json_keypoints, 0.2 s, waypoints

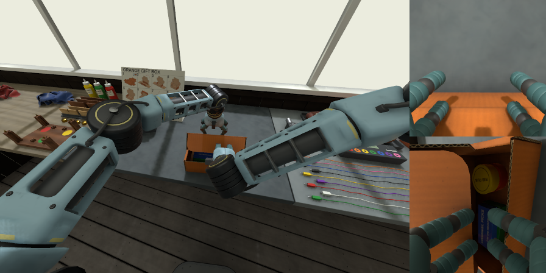R 458 -25 137, 75 -2 -66, -66 2 -76, 12, tips 18 -11 129, 19 18 129, -19 18 129, -19 -8 128. L 644 14 100, 32 0 -95, -2 -100 0, 65, tips 18 41 131, 19 -41 131, -19 -40 131, -19 41 131. Base. Head 6 43. Camera 137 7 533, 73 7 -68, 10 -99 0
{"right": {"points": [367.2, -23.0, 216.0, 468.3, -25.5, 149.6, 447.2, -24.9, 125.1], "thumb": [18.3, -10.8, 128.7], "index": [18.6, 17.7, 129.2], "middle": [-18.6, 17.9, 129.1], "ring": [-18.6, -7.9, 127.9]}, "left": {"points": [605.2, 14.4, 213.9, 642.8, -28.6, 100.1, 644.6, 56.5, 100.3], "thumb": [18.1, 40.8, 131.4], "index": [18.6, -40.6, 130.8], "middle": [-18.6, -40.2, 131.4], "ring": [-18.6, 40.9, 131.4]}, "base": [0.0, 0.0, 0.000], "head": [0.100, 0.749]}

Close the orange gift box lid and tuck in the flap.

{"right": {"points": [363.4, -22.6, 210.0, 466.2, -25.3, 144.9, 438.9, -24.6, 114.6], "thumb": [18.3, -18.8, 131.7], "index": [18.6, 16.7, 131.2], "middle": [-18.6, 16.9, 131.1], "ring": [-18.6, -17.1, 131.4]}, "left": {"points": [580.1, 16.5, 232.6, 616.6, -26.7, 118.5, 618.4, 58.6, 118.6], "thumb": [18.1, 41.6, 131.1], "index": [18.6, -40.9, 130.8], "middle": [-18.6, -41.3, 131.4], "ring": [-18.6, 40.8, 131.5]}, "base": [0.2, 0.0, 0.000]}
